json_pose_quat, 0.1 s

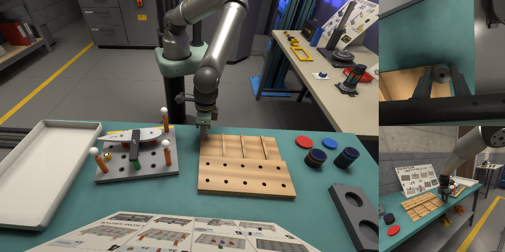R 588 -31 24, 0 0 -100, -92 40 0, 30. Base. Camera 1044 -209 538, -69 19 -70, 27 96 -1
{"arm": {"position": [0.588, -0.031, 0.024], "rotation": [0.001, 0.546, -0.838, -0.001], "gripper": 0.030}, "base": [0.000, 0.000, 0.000]}

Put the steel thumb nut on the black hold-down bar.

{"arm": {"position": [0.588, -0.031, 0.030], "rotation": [0.001, 0.548, -0.836, -0.001], "gripper": 0.020}}
